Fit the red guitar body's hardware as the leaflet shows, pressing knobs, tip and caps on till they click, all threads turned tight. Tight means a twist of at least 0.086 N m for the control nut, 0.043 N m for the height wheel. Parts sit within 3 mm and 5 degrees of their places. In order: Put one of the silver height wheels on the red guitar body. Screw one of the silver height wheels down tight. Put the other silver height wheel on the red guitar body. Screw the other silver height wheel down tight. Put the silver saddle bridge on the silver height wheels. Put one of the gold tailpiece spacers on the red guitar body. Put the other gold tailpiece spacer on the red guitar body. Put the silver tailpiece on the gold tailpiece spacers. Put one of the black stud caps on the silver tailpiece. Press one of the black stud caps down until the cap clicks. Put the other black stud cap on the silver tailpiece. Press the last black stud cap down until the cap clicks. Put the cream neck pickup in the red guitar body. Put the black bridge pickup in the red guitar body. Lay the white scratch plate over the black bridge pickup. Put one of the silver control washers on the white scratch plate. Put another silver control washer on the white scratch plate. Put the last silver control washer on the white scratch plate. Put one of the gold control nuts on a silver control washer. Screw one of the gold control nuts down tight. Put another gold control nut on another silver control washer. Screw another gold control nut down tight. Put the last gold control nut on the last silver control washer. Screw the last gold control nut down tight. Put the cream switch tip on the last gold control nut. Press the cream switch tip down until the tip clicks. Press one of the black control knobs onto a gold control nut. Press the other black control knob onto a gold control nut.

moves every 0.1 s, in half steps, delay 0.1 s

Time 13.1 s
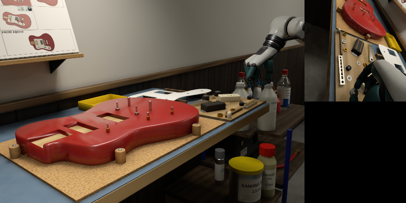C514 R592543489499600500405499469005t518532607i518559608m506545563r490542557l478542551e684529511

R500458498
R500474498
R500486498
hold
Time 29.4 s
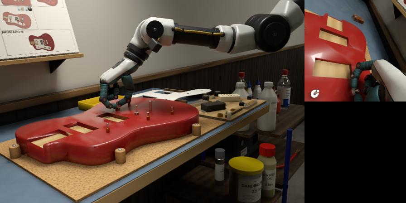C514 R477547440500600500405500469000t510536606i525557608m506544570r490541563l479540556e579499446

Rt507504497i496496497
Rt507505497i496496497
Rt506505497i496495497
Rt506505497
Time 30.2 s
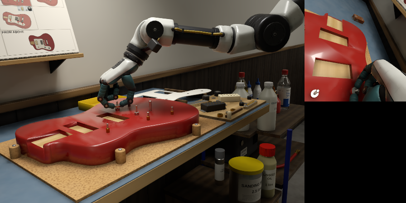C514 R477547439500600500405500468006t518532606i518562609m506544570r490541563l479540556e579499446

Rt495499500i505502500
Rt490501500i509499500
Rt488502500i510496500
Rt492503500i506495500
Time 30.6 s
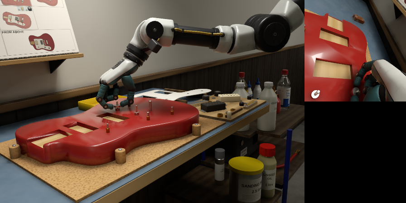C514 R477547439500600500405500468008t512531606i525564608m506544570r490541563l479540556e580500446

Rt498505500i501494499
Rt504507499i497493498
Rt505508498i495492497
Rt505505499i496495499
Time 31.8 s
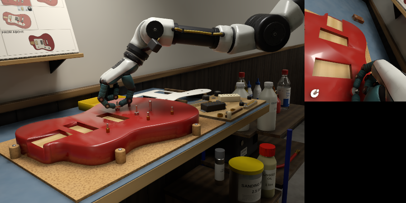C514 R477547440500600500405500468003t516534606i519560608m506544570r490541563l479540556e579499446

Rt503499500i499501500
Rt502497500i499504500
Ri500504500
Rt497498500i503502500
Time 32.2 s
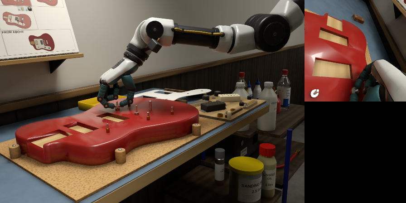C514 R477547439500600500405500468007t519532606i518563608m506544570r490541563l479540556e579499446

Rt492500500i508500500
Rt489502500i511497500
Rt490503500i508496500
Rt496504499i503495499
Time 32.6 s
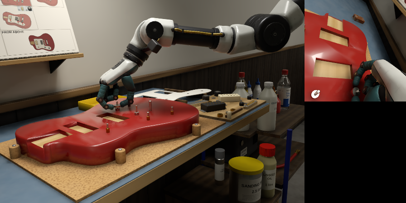C514 R477547439500600500405500468007t510532606i528562608m506544570r490541563l479540556e579500446

Rt502506499i498493498
Rt505508498i495492497
Rt506506499
hold
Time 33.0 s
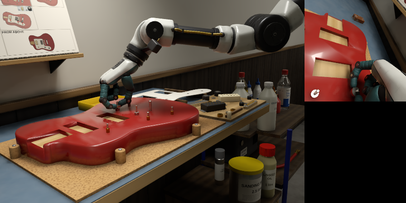C514 R477547440500600500405500468000t509536606i527556607m506544570r490541563l479540556e579499446

Rt505504498i497496498
Rt505503498i496496498
Rt506503498
Rt507504498i496496498
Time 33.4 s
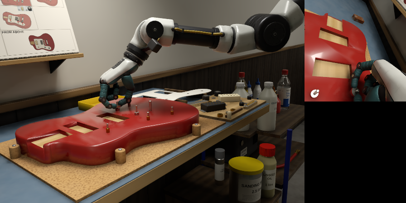C514 R477547440500600500405500468001t511535606i524558608m506544570r490541563l479540556e579499446

Rt508504497i496496497
Ri496495497
Rt506505497
Rt503499500i499500500
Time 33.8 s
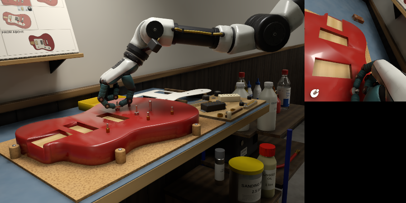C514 R477547440500600500405500468003t517534606i519560608m506544570r490541563l479540556e579499446

Rt502498500i499503500
Rt501497499i499504499
Rt499498499i501503499
Rt494499500i506501500
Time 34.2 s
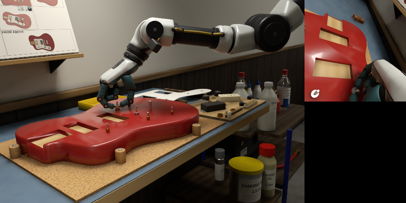C514 R477547439500600500405500468008t519531606i518563608m506544570r490541563l479540556e579499446

Rt490501500i510498500
Rt489502500i510496500
Rt493503500i505495500
Rt499505500i500494499
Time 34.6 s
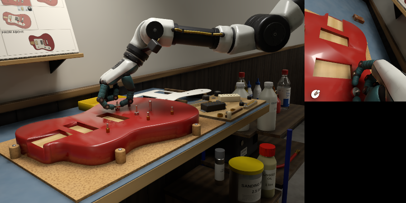C514 R477547439500600500405500468006t508532605i529561608m506544570r490541563l479540556e579499446

Rt504508499i496493498
Rt505508498i495493497
Rt505505499
Rt505504498i497496498
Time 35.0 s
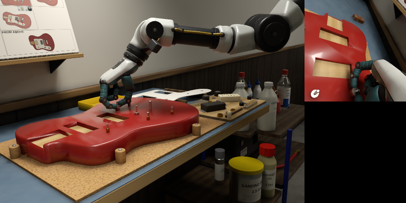C514 R477547440500600500405500469000t509537606i526557608m506544570r490541563l479540556e579499446

Rt506503498i497496498
Rt506503498i496496498
Rt507504498i496496498
Rt507504498i496496498
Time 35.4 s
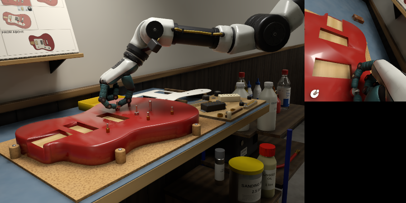C514 R477547440500600500405500468001t511535606i524558608m506544570r490541563l479540556e579499446

Rt507505497i496495497
Rt506505497
Rt505505497i499494497
Rt503499499i500501499
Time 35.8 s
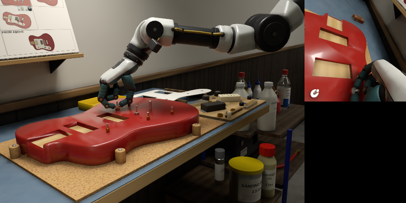C514 R477547440500600500405500468003t517534606i518560609m506544570r490541563l479540556e579499446

Rt502497499i500504499
Rt500497500
Rt496499500i504502500
Rt491501500i508499500
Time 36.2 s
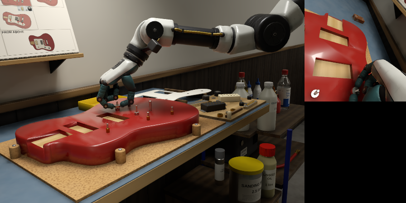C514 R477547439500600500405500468008t519531606i518564608m506544570r490541563l479540556e579499446

Rt488502500i510497500
Rt491503500i507496500
Rt497504500i502495500
Rt503506499i498493498
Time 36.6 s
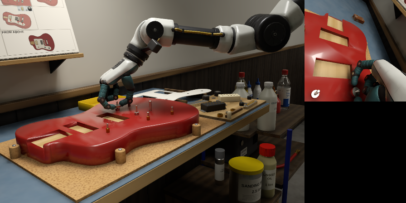C514 R477547439500600500405500468004t507533606i529560608m506544570r490541563l479540556e579499446

Rt505508498i495492497
Rt505505499i496495498
Rt505504499
Rt506504498i497496498
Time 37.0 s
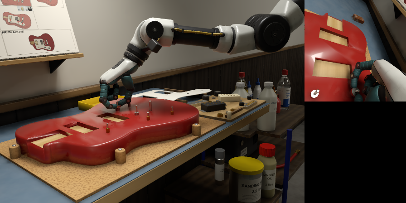C514 R477547440500600500405500469000t509536606i526557608m506544570r490541563l479540556e579499446

Rt506504498i496496498
Rt507504498
Rt507504497i496496497
Rt507505497i496496497
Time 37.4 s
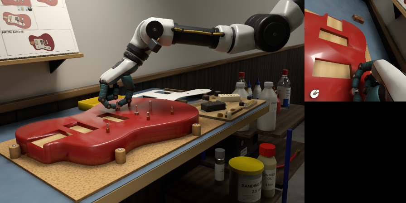C514 R477547440500600500405500468002t512535606i523558609m506544570r490541563l479540556e579499446

Rt507505497
hold
Rt503499500i499500500
Rt502498500i499503500
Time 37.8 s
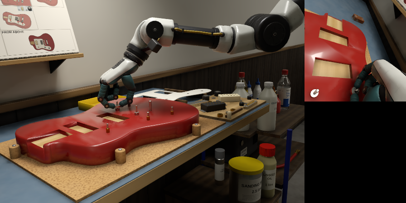C514 R477547440500600500405500468004t518534606i519560608m506544570r490541563l479540556e579499446

Rt501497499i499504499
Rt498498499i502503499
Rt493500500i507501500
Rt489501500i510497500
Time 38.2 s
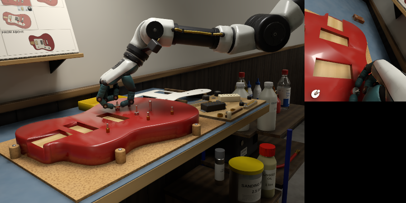C514 R477547439500600500405500468008t518531605i519564608m506544570r490541563l479540556e579499446

Rt489502500i509496500
Rt494503500i504495500
Rt501506500i499494499
Rt505508499i496492498
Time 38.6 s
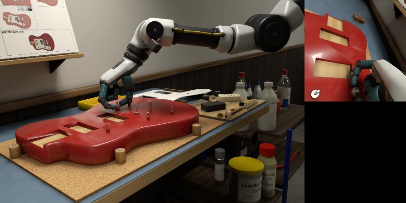C514 R477547439500600500405500468004t506533606i529560608m506544570r490541563l479540556e579499446

Rt506506499i495493498
hold
Rt505504498i497496498
Rt506504497i497496497
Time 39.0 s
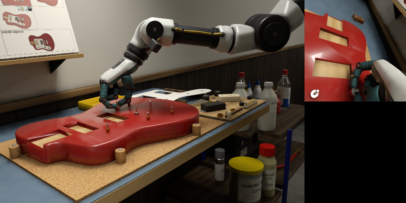C514 R477547440500600500405500469000t510536606i526557608m506544570r490541563l479540556e579499446

Rt506504497i496497497
Rt507504497i495497497
Rt507504497
Rt507505497i497495497
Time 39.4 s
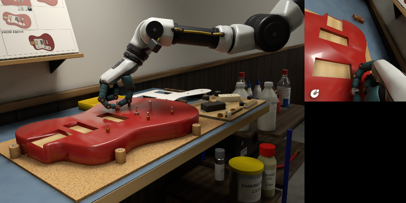C514 R477547440500600500405500468002t513535606i522560608m506544570r490541563l479540556e579499446

hold
Rt503499500i498499500
Rt503498500i499502500
Rt502497500i499504500
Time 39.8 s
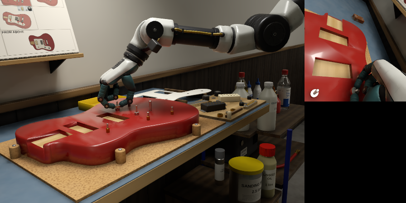C514 R477547440500600500405500468004t518533606i518561609m506544570r490541563l479540556e579499446

Rt500498499i501503499
Rt495499500i505502500
Rt490501500i509499500
Rt488502500i510496500
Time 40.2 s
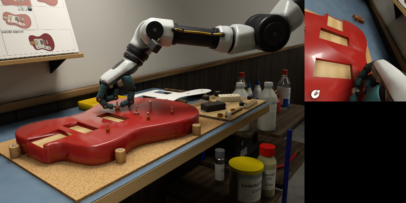C514 R477547439500600500405500468008t516531606i521564608m506544570r490541563l479540556e579499446

Rt492503500i506495500
Rt498505500i501494499
Rt504507499i497493498
Rt505508498i495492497
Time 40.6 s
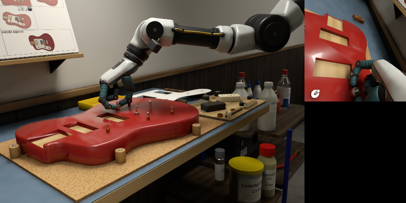C514 R477547439500600500405500468001t507535606i528558608m506544570r490541563l479540556e579499446

Rt505505498i496495498
Rt505504498
Rt506503498i497496498
Rt506503498i496497498
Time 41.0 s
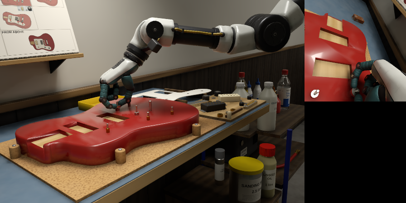C514 R477547440500600500405500469000t509536606i526557608m506544570r490541563l479540556e579499446

Rt507504498
Rt507504497i495496497
Rt507505497
Rt507505497i497495497
